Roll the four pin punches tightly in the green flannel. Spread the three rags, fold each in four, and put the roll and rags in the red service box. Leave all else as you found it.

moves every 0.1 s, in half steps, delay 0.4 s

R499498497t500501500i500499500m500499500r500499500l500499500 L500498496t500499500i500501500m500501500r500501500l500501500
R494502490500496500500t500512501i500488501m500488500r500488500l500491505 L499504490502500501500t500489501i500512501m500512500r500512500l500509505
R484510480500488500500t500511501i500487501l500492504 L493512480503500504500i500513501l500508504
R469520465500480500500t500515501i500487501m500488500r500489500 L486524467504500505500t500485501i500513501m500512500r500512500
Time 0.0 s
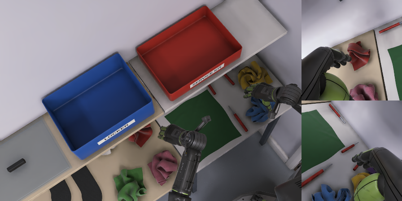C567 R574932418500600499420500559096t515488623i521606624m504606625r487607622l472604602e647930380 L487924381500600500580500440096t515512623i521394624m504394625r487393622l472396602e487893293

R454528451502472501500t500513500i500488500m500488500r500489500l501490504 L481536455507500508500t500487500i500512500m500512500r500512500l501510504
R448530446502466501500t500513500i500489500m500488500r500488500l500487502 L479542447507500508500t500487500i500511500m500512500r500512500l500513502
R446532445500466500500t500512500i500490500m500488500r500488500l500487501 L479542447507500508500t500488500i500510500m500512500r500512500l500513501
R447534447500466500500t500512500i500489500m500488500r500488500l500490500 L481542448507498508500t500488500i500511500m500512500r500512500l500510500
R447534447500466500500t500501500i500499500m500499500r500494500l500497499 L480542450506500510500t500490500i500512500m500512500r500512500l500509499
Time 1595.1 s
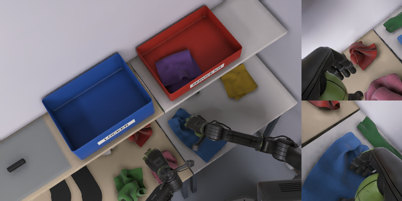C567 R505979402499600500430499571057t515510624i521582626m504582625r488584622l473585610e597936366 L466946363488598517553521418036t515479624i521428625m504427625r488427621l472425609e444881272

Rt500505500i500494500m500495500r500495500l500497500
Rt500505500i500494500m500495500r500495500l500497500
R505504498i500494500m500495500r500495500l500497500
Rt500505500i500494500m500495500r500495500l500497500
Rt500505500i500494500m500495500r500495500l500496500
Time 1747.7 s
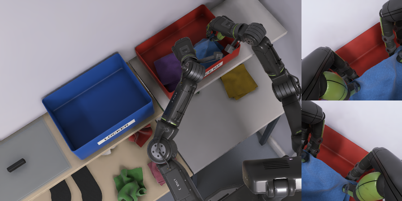C567 R523871467465593510437468571000t516535625i520551626m508551627r487547622l473549609e595891416 L503870454506593537537532413000t515462624i521447626m504448626r488453622l472451609e476859349

R495506504 L495506504498500499500
R495504504498500499500 L495506504
R495502504 L496504503499500497500e508494502
R494504503 L495506502e507490504
R495504502498500499500t502528489i500486495m496489495 L495502502e509494505
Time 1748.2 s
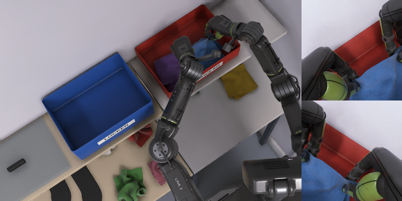C567 R522873469466594509436470571000t516535625i520551626m508551627r487547622l473549609e594890416 L501872456506593535537531412000t515462624i521447626m504448626r488453622l472451609e477858349

Rt501520494i501491497m496492496 L498498499500500500500
hold
L500498496
Rt501520493i498489496
Ri498489496
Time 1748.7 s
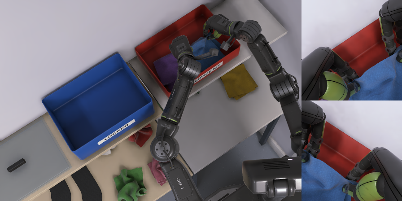C567 R521874471467594508436471571000t516535625i520551626m508551627r487547622l473549609e593890416 L500874458507594534537529412000t515462624i521447626m504448626r488453622l472451609e479857350

hold
hold
Rt501514495i500494498m500498497r500504500l500501500 Lt503476490i499513495m500505497r500496501l499496500
R497496496t500501498i500508501m500509499r500511501l499510501 L497498496t501494497i500499498m500495499r500489501l499488501e505492503
R497496498t499492499i500513500m500516500r500515500l499516500 L497498498t500509500i500489499m500487500r500485500l500482500e504488500
R496496500502500501500t499490499i500516500m501514499r500517501l499517500 L495496497500500500500t500512500i499486499m500486500r500484499l500485500e504490500
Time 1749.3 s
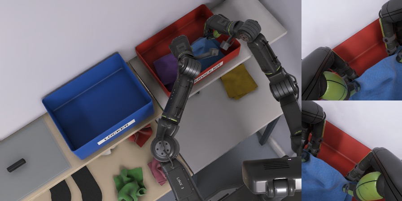C567 R521875471467594508436472571000t516536626i521551626m504550627r487547622l473549609e593890416 L500874458507594534537529412000t515462624i521447626m504448626r488453622l472451609e479856350

R494496499t500490500i500512498m501510499r500511499 L495498497t500515501i499486499m500489500l501492499e507492504
Rt500495500i500506499l500506499 L495498497t500507500i500493500m500496500r500494500l501496500e507494504
R497496498 L497496498t500502500i500499500e506494501
R497496498 Lt500499500m500501500l500498500e506494501
Rl500501500
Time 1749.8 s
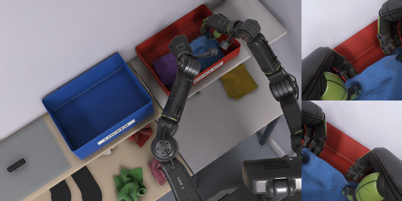C567 R520875471467594508436471571020t515529624i521564626m504564626r487564622l472565610e593889416 L499874458507594534537529412019t515470624i521436625m504435625r488437622l472434610e479854349

L498498495
hold
hold
hold
R499488497501502503500 L499490497502500501500
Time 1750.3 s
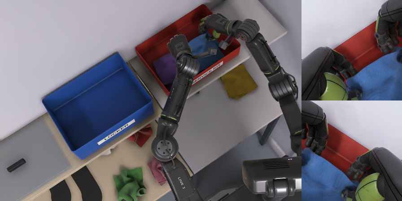C567 R519875472467594508436471571026t515526624i521567626m504567625r487567621l472569609e592889416 L499874458507594534537529412026t515474624i521433625m504433625r487433622l472431609e479852349

R498478499503502504500 L497478498
R500468500503500502500 L497466496503500502500
R501460498503500502500 L497460494503500502500
R504456493 L499458490
R507456488 L502458488e513472498
R509460484498500499500 L505460482e509466496
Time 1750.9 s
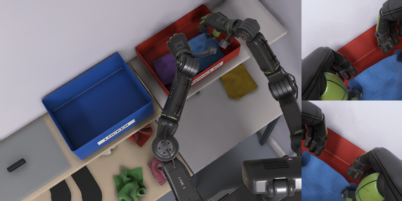C567 R519872472465593509437469572026t515526624i521567626m504567625r487567621l472569609e592888416 L498871459506594534537530412025t515473624i521433625m504433625r487433622l472430609e479852349

R512462482 L507458479498500499500e508470493
R514466478497500498500 L509464475497500498500
R516468475496500495500 L513468473495500497500
R518470471496500495500 L515472469495500497500
R518474469495500497500 L517474466495500497500
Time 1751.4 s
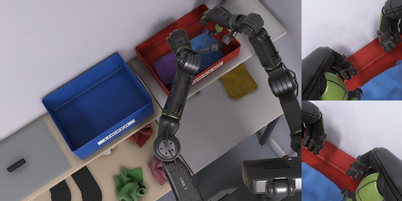C567 R521861470465593510437469571026t515526624i521567626m504567625r487567621l472569609e590881417 L499860457506593535537531412025t515473624i521433625m504433625r487433622l472430609e481845347

R519474467495500497500 L518474464495500497500e500476488
R519474470495500497500 L517474466496502495500e501470487
R516478475495500497500 L511478472496500495500e503478490
R509484480 L509484480497500498500
R504492489 L504492489
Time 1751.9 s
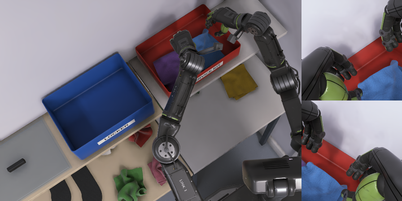C567 R526853464468594506437474573026t515526624i521567626m504567625r487567621l472569609e591876418 L503853449508595531538526411025t515473624i521433625m504433625r487433622l472430609e480839345

hold
hold
hold
R497504494t500505500i500494500m500496500r500496500l500495500 L500506496t500495500i500504500m500505500r500505500l500505500
R493512492 L497516496
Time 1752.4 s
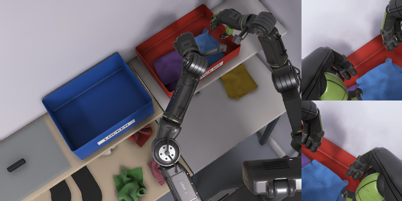C567 R529850459469595503436477573026t515526624i521567626m504567625r487567621l472569609e592873418 L506849445510595528538522410025t515473624i521433625m504433625r487433622l472430609e480834342

R491522492501498498500t500505500i500494500m500496500r500496500l500495500 L496526500m500505500r500505500l500505500
R488530493t500505500i500494500m500496500r500496500l500495500 L495534502502500501500t500496500i500504500m500505500r500505500l500506500
R488532493502498501500t500504500i500494500m500496500r500496500l500495500 L494538503t500496500m500505500r500505500l500506500
R489532496t500505500i500494500m500496500r500496500l500495500 L493536505503500499500i500504500m500505500r500505500l500506500
R488530500t500505500i500494500m500496500r500496500l500495500 L493536508t499496500i500504500m500505500r500506500l500506500
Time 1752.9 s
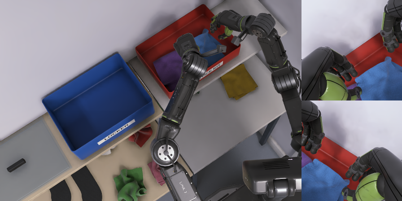C567 R529852459469595503436477573018t515530624i521562626m504564625r487564621l472565609e592875418 L506852445510595528538522410018t515469624i521436625m504437625r487437622l472435609e479835342

R489530503t500505500i500494500m500496501r500496500l500495500 L491534509502500501500t499496500i500504500m500505500r500505500l500506500
R489528508t500505500m500496500r500496500l500495500 L489532512t500496500i500504500m500505500r500505500
R491526511t500505500m500495500r500496500l500496500 L488530514t500496500i500504500m500504500l501503500
R492520509t500504500m500494500r500496500 L491524511t500495500i500504500
R494516506t500503499i500498499m499500500r500496500 L492516507i500505500
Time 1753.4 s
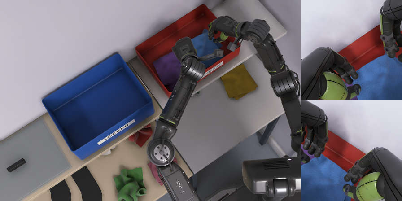C567 R525861459469595503435476572004t515537625i521554626m504558625r487558621l472558609e593882417 L504862448510595529538523410006t515464624i521442625m504444625r487445622l472443610e476840343

R496506500t501510497i499494498m500499499 Lt500497499i500502499m500502499e506502506
Rt501511496m500499498r500498500 L499500497t501487495i500507497m500504498
Rt501505499i499496499m500499500 Lt503477490i499512495m501507497
Rt501504499 Lt502484494i499508497m501504498
Lt501495499i499504499m500501500
